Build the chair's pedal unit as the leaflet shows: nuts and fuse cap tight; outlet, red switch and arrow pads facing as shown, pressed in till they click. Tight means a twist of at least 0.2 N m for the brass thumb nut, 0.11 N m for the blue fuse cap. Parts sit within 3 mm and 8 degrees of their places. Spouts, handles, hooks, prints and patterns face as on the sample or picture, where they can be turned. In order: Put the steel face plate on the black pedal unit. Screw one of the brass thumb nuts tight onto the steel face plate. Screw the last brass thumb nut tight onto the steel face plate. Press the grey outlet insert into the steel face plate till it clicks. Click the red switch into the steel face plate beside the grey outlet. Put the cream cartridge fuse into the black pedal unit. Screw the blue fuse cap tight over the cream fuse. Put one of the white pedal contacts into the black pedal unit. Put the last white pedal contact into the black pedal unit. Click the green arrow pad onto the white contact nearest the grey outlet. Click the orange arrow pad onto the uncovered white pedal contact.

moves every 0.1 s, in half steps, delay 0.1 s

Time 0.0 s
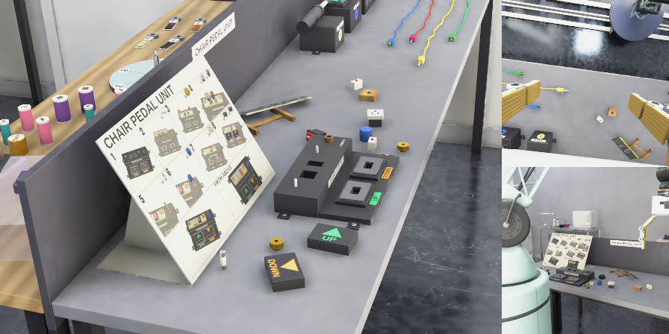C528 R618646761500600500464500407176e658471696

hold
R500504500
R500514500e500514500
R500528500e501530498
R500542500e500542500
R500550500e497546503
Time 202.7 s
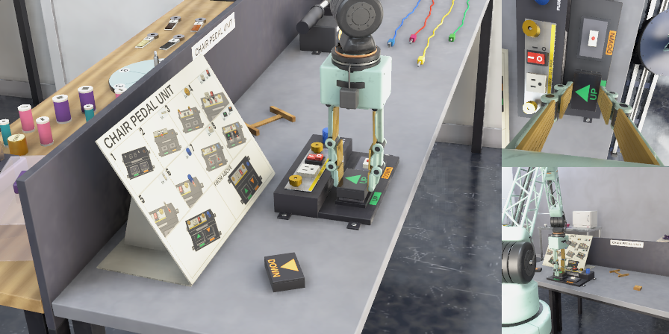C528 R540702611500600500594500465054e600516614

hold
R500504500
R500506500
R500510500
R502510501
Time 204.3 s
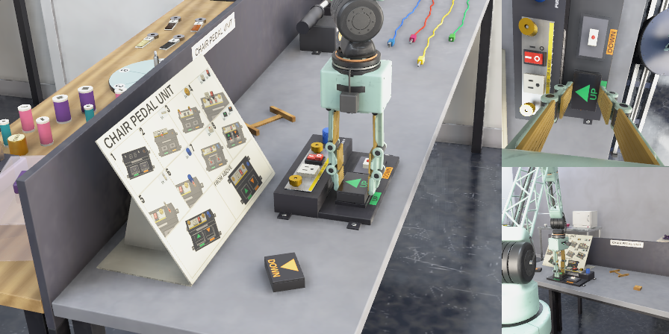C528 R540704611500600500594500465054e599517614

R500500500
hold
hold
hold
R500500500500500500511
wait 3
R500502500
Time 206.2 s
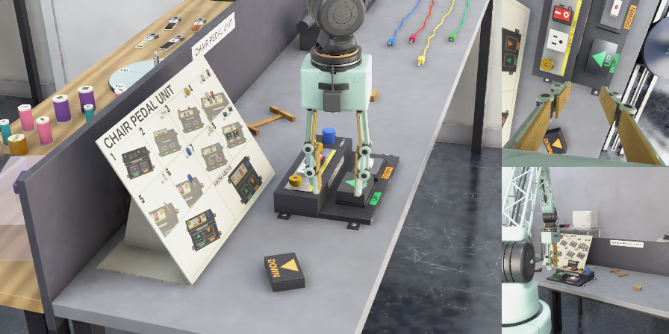C528 R528694591501600501598500480065e600517605

R435502401497476500500
R437506399496476502500
R437516399497476503500
R440522405497476503500
R442528412497478503500
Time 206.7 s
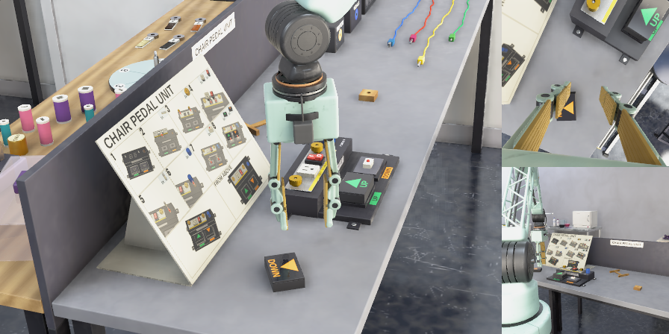C528 R511696564502600502600498503065e592528588

R451528425496482505500
R470524450496488505500
R483518474496494505500
hold
R498502499
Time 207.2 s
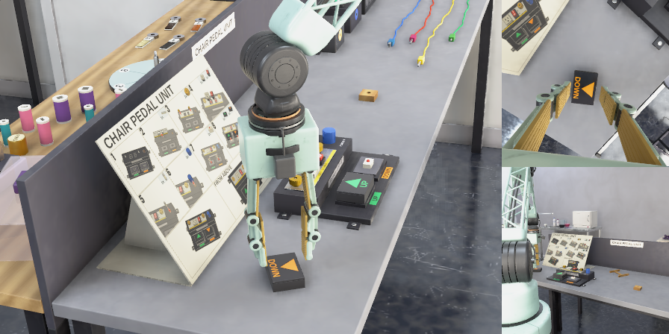C528 R502702549501600501599499515065e585539578

hold
hold
R499518502500500500504
R500532500
R498540499500498500500
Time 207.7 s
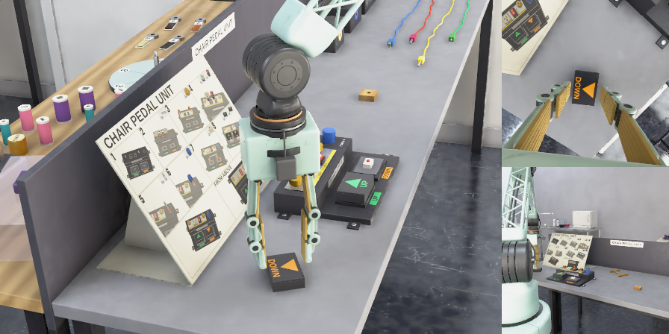C528 R501704550500600500599500515067e584539578

R500530500
R499516502
hold
R500500500
hold
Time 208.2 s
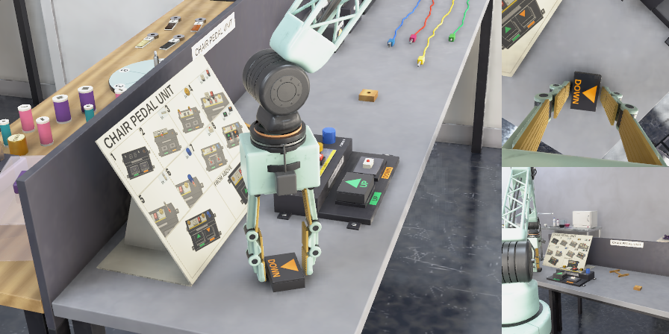C528 R501709550500600500599500516069e582543578

hold
hold
R500500500500500500460
R500500500500500500460
R500500500500500500460
R500500500500500500460
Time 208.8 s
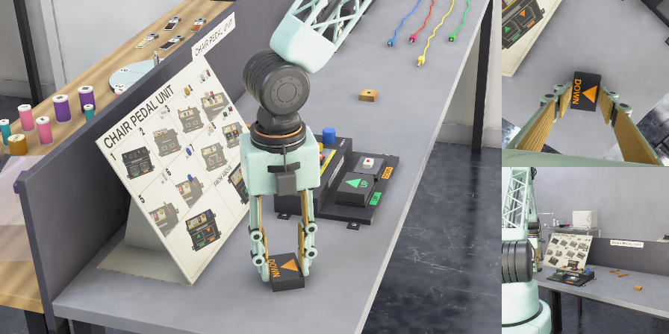C528 R501709549500600500599500516055e582543578

R500500500500500500490
R500500500500500500490
R500500500500500500490
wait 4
R502484501498504499500
R505468507500510500500
R516462527500532500500
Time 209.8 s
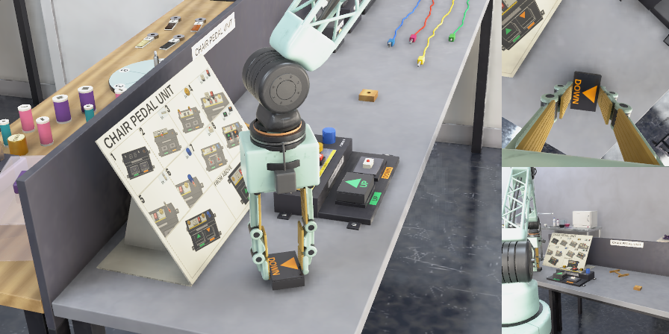C528 R501707550500600500599500514054e582542578

R527466548500558500500
R532468560498570499500
R534466562500574497500
R535468563501576496500
R535470563503576497500
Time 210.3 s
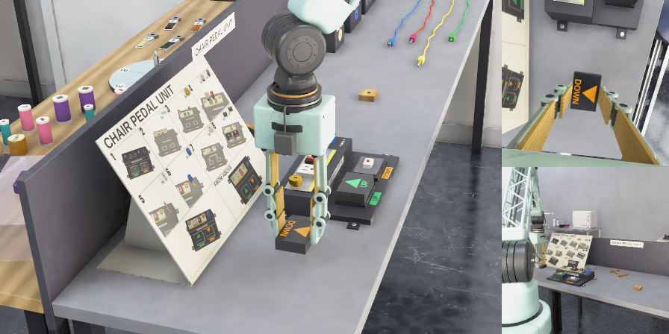C528 R510697565499600499587500450054e591529589

R535472563503576497500
R535478563503574497500
R535486563503574497500
R534492562501576498500
R534498562501576498500
